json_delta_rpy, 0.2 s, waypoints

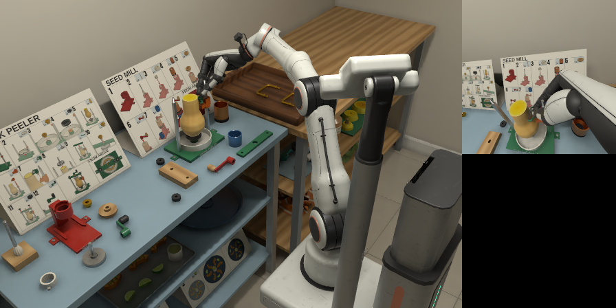R 708 -173 199, 8 69 -72, 99 -12 0, 0, tips 21 58 176, 24 73 178, 9 61 100, -14 57 90, -30 57 81. Base. Camera -325 853 985, 53 -60 -59, -77 -64 -4

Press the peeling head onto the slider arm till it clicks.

{"arm": {"position": {"x": 0.3, "y": 0.7, "z": -1.0}, "rotation": {"roll": 0.0, "pitch": -0.1, "yaw": 0.0}, "thumb": {"thumb_x": 0.0, "thumb_y": 1.0, "thumb_z": -1.0}, "index": {"index_x": 1.0, "index_y": -3.0, "index_z": -1.0}, "middle": {"middle_x": 0.0, "middle_y": 0.4, "middle_z": -3.5}, "ring": {"ring_x": 0.0, "ring_y": 0.0, "ring_z": -4.0}, "little": {"little_x": 0.4, "little_y": 0.5, "little_z": -2.8}}}
